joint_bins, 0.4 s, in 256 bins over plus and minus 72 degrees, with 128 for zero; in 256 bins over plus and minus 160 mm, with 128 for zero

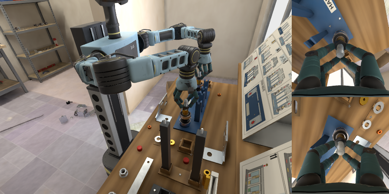R joints 106 32 -102 103 -77 84 41, 450 -88 124, 0 0 -100, -89 -45 0, 23, tips 18 -19 131, 19 20 132, -19 13 130, -19 -12 129. L joints 92 52 -86 105 -87 95 -160, 467 211 124, 0 0 -100, -83 55 0, 22, tips 18 19 131, 19 -19 131, -19 -8 127, -19 7 127. Torso joints 620. Base. Camera 584 -653 543, -43 72 -55, 89 45 -10

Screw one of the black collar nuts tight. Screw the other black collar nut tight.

128 131 130 133 127 129 83 76 128 121 129 128 137 129 128 131 128 128 124 128 129 131 128 132 129 128 176 73 128 138 130 128 114 131 128 122 129 128 135 129 127 128 128 128
